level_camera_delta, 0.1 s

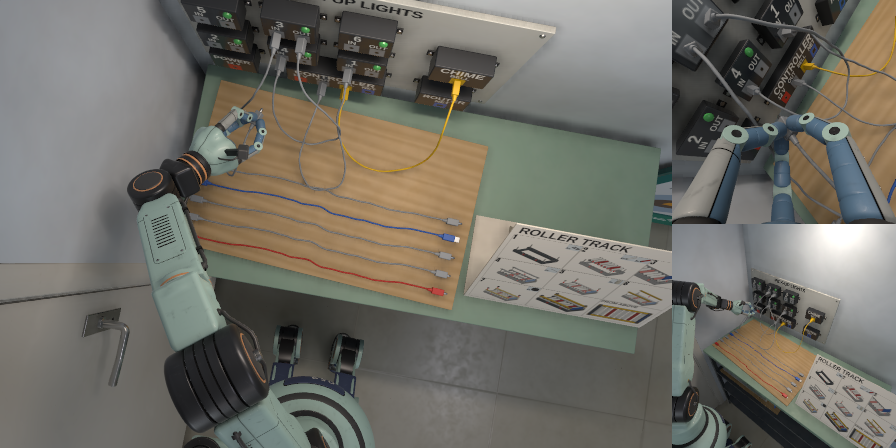R -141 938 276, 55 48 68, -4 83 -56, 5, tips 0 -5 142, 13 4 145, -12 3 145. Base. Camera 2015, 2 100 8, 100 -2 0

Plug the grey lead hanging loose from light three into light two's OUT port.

R469493539499482497495t500508495i479492487m521491487
